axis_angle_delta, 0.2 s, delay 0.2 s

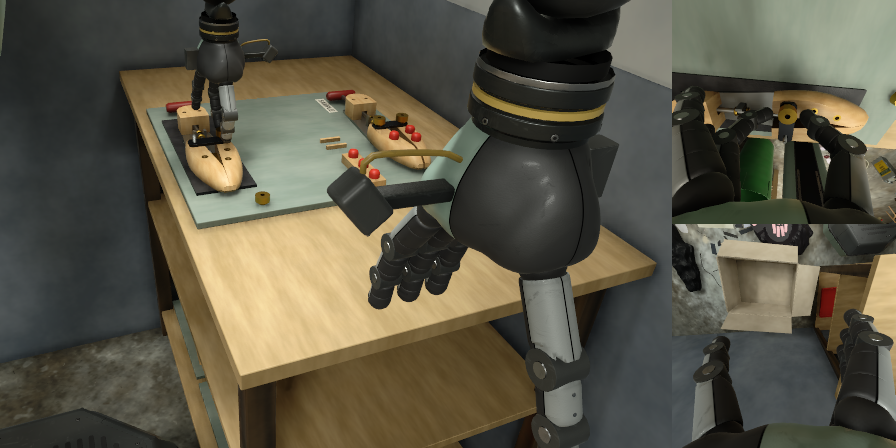R 375 -570 220, 0 0 -100, 0 100 0, 126, tips 0 -75 145, 23 74 147, 0 74 147, -23 74 147. L 407 148 73, -1 3 -100, 0 -100 -3, 31, tips 0 28 145, 23 -90 139, 0 -21 147, -23 -91 138. Base. Camera 181 -767 467, 38 76 -53, 91 -41 6

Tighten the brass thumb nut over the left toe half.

right position: 0.0 -0.1 0.0
left position: -0.3 -0.1 0.0; rotation: 0.00 -0.02 1.00 52.0; gripper: 3.0; thumb: 0.0 -0.3 0.0; index: 0.0 -1.2 -0.9; middle: 0.0 -0.1 0.0; ring: 0.0 -1.1 -0.8
base: 0.0 0.0 0.0
